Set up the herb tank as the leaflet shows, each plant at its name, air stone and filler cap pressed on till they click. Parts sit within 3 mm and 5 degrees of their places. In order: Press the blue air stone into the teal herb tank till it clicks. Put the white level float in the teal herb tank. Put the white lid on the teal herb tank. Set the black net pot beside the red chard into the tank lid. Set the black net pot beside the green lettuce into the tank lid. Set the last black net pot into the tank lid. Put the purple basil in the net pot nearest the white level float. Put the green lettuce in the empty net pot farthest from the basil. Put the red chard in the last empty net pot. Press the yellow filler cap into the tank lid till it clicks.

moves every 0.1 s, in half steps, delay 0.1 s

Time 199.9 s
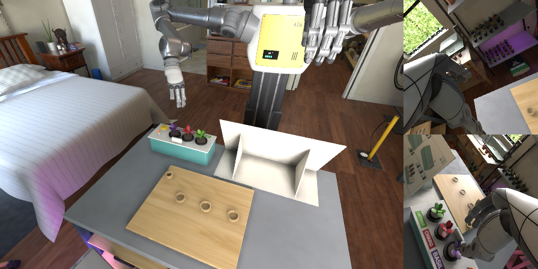C537 R477601450500600500523500403039t514523634i526578635m506578636r489543571e449527557 L556522360500600500520500598104t509510633i525388635m506387635r489387631e646500398

hold
hold
hold
hold
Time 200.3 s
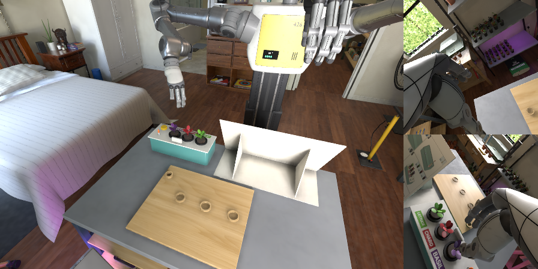C537 R477601450500600500523500403039t514523634i526578635m506578636r489543571e449527557 L556522360500600500520500598104t509510633i525388635m506387635r489387631e646500398

done
